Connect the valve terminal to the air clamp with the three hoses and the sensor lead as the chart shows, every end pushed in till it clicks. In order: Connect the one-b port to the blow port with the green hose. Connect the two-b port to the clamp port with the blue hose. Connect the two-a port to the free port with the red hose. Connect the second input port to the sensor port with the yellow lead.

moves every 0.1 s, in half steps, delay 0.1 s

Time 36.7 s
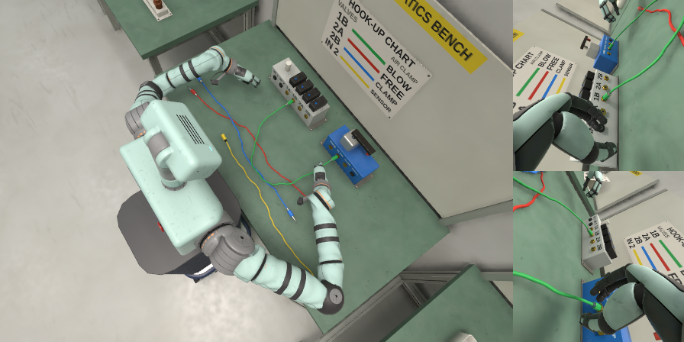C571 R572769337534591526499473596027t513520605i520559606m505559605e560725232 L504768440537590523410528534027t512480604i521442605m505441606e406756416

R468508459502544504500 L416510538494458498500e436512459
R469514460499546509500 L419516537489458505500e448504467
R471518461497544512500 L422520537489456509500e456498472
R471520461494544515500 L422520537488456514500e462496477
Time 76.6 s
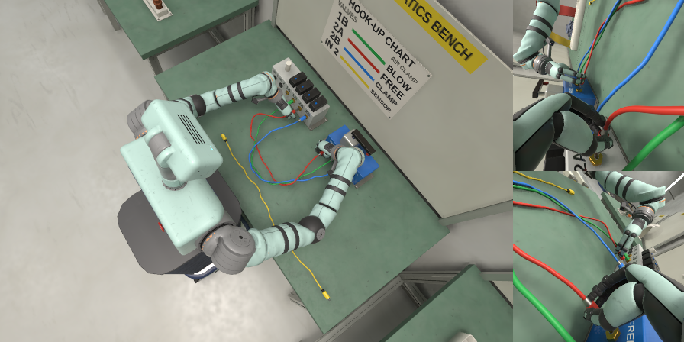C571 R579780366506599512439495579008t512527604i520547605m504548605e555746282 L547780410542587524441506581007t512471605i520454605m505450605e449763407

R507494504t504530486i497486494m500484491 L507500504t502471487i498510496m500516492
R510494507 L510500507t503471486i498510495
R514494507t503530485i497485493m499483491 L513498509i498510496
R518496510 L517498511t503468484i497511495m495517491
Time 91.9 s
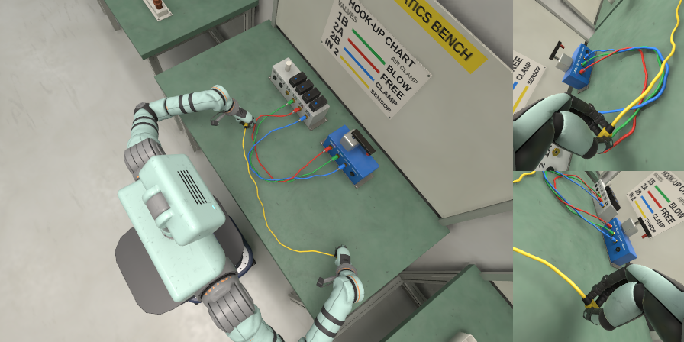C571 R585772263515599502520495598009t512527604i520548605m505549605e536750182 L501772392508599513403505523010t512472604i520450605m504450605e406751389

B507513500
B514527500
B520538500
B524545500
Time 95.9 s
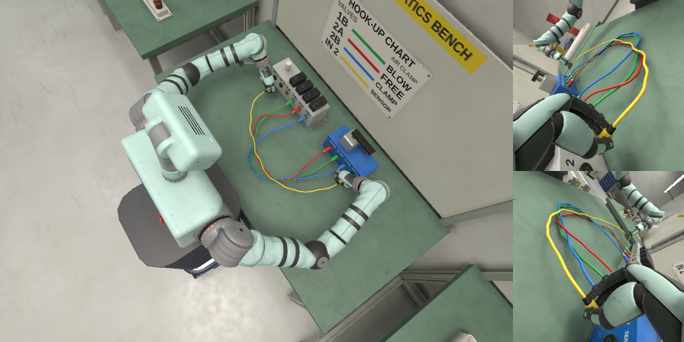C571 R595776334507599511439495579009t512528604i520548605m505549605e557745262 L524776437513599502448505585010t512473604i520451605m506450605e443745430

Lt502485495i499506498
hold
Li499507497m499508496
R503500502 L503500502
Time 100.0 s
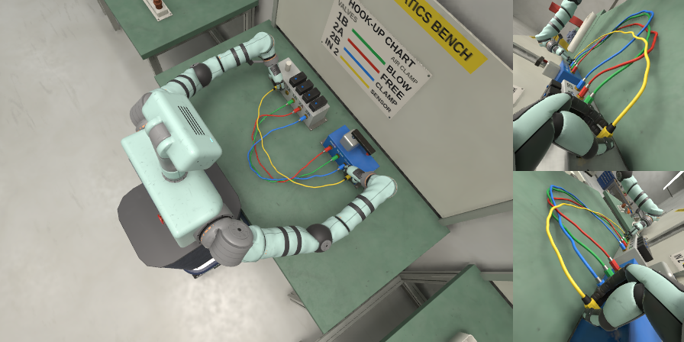C571 R604780340507599511441495580014t513526604i514552606m504552605e559741275 L534780444513599503444505583014t512474604i518447606m503447606e455742428

Rt500494500i503506500m501506500 Lt500507500i501494500m501494500
Rt500496500 Lt500505500
Rt500499500i503502500 Lm502499500
Ri503500500m501500500
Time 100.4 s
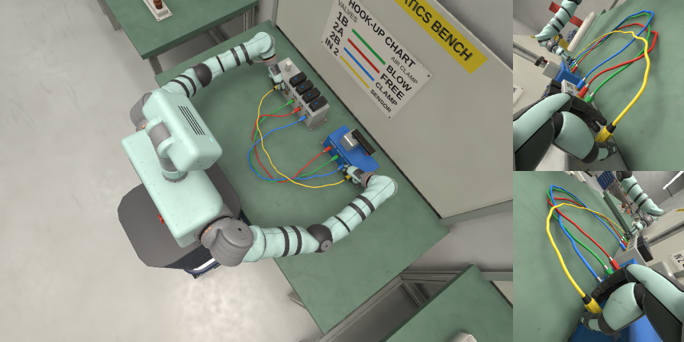C571 R604780340507599511441495580026t513520604i517558606m504558605e559741275 L534780444513599503444505582026t512480604i519441606m504441606e455742428

Lm501500499
hold
hold
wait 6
R495488497 L497488498
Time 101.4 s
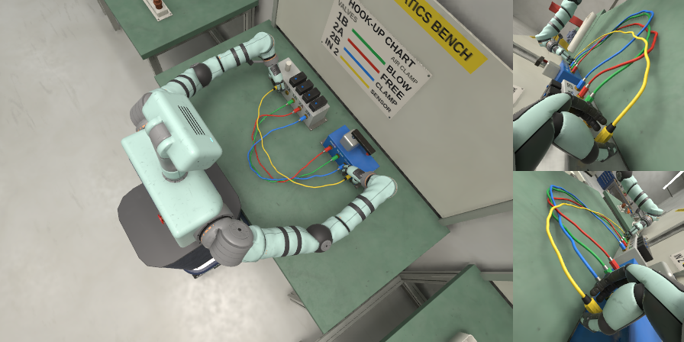C571 R604780340507599511441495580026t513520604i520558606m505558605e559741275 L534780444513599503444505582027t512481604i519441606m505441605e455742428

R492478494 L493480496
R488470490504504498500 L486470493501496496500
R484464485506508494500 L479462488503492492500
R475460476510514488500 L469458485506488487500
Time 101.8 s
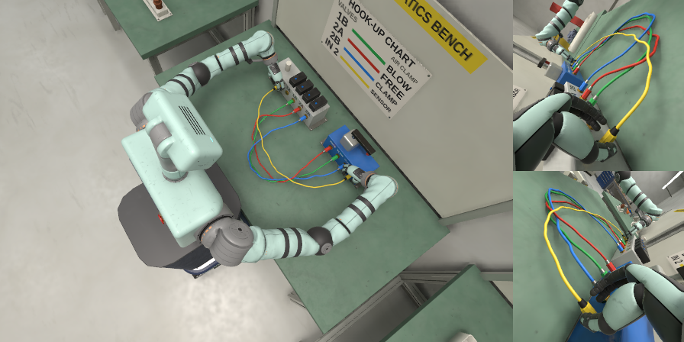C571 R603776339508599512442495581026t513520604i520558606m505558605e559741271 L533776443514599504443505582027t512481604i519441606m505441605e452742429

R469460467515520484500 L463460480509482479500
R463462461522526481500 L455464477510476473500
R460468459523530479500t500498500i500503499m500503500 L449466476511472469500t501502500i501498499m500497500e407546484
R458468455522532481500t500492500i500508499m500508500e441546423 L447468475510470471500t501508500i501492499m500492500e411544475
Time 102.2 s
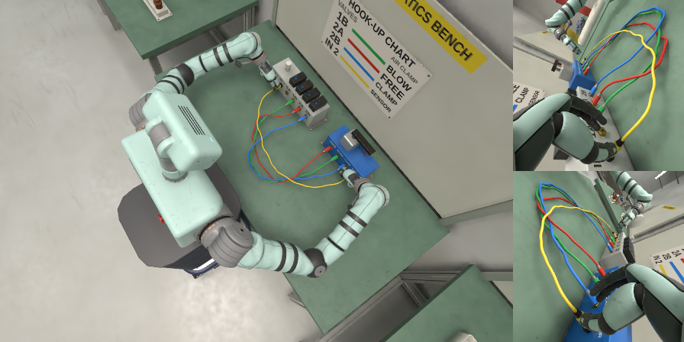C571 R597768333522595521454492588026t513520604i520558606m505558605e554748253 L526768440527595514433508574027t512481604i519441606m505441605e434748430

R457466453523534484500t500487500i500514500m500514500 L444466475507468476500t500513500i500487500m500487500e417536474
R455464451522536493500t500483500i500517500m500517500 L440464475499468480500t500517500i500483500m500483500
R454462450519536500500t500486500 L440462475494468484500
R457464452514534504500 L444464475491470489500
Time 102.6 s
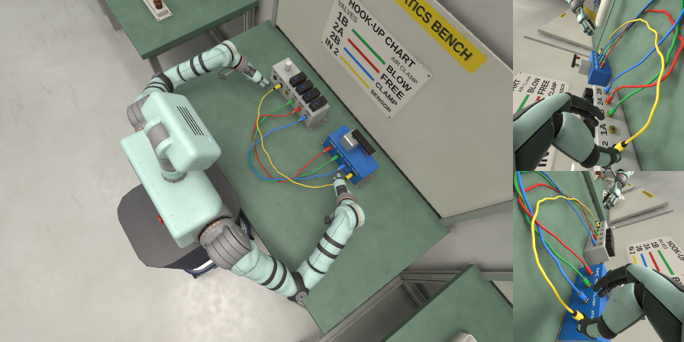C571 R588760323539588528477480595049t513509604i520571606m505571605e541756236 L514760434540588526420520556050t512491605i520429606m505429605e414755425

R464470457511530509500t500496500 L452468478488474492500
R475478469507520507500 L464476486491480496500
R483484482505512503500e484504487 L477484492494488498500e484504492
R492492490502506504500e492504497 L491492496e494506494
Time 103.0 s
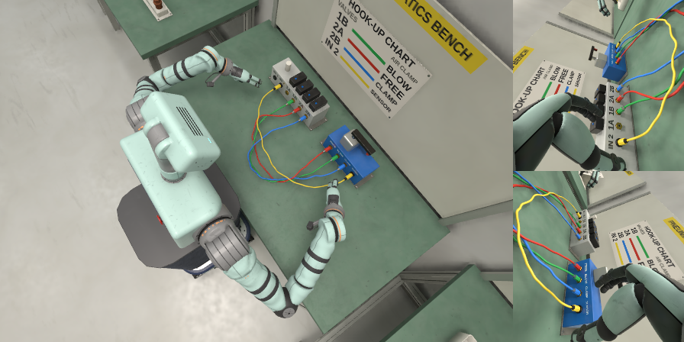C571 R580754314542587526499471596065t513500604i520577605m506578605e533757226 L503753430540587529412528537065t513499604i520422605m505422605e403756422

R498496496 L498496499498498499500
R500498500500500500500 L498498499
hold
hold
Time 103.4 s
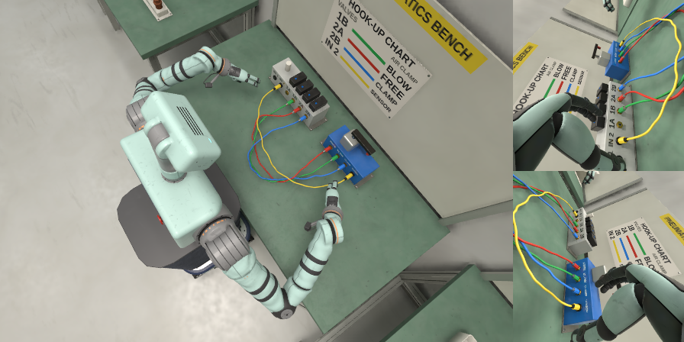C571 R580753313541587526502470596065t512500604i520577605m506578605e532758225 L502753429540587528411530535065t513500604i520422605m505422605e402757421

hold
hold
hold
hold
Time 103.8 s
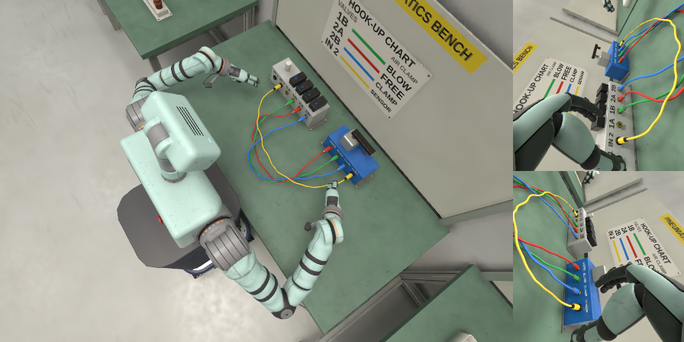C571 R580753313541587526502470596065t512500604i520577605m506578605e532758225 L502753429540587528411529535065t513500604i520422605m505422605e402757421

hold
hold
hold
hold
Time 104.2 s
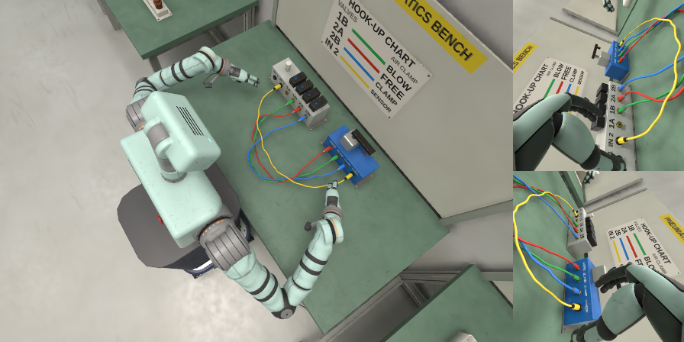C571 R580753313541587526502470596065t512500604i520577605m506578605e532758225 L502753429540587528411529535065t513500604i520422605m505422605e402757421

done
